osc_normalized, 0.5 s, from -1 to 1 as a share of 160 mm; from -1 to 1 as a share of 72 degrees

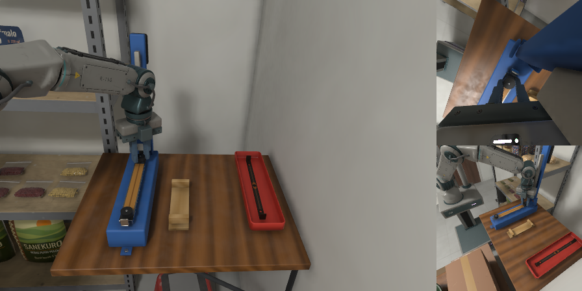R 518 415 89, -3 4 -100, 85 53 -1, 25. Base. Camera 636 -306 575, 12 84 -53, 99 -10 7

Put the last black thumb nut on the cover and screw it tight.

[-0.016, -0.002, -0.007, -0.001, -0.003, -0.814, 0.66, 0.000, 0.000, 0.000]
